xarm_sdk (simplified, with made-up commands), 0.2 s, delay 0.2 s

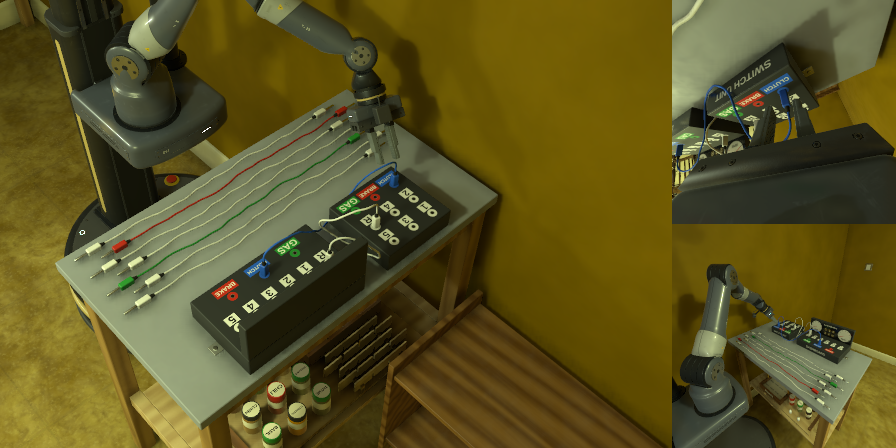R 636 242 907, 58 -14 -81, 28 96 3, 27. Base. Camera 1470 -730 2144, -47 46 -75, 68 73 2
arm.set_servo_cartesian([635.6, 241.8, 907.3, 177.8, 36.3, 162.5])
arm.set_gripper_position(207)
base.move(0.0, 0.0, 0.0)

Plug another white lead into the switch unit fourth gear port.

arm.set_servo_cartesian([604.3, 247.5, 938.6, 168.4, 19.3, 146.5])
base.move(-0.1, -0.1, 0.0)
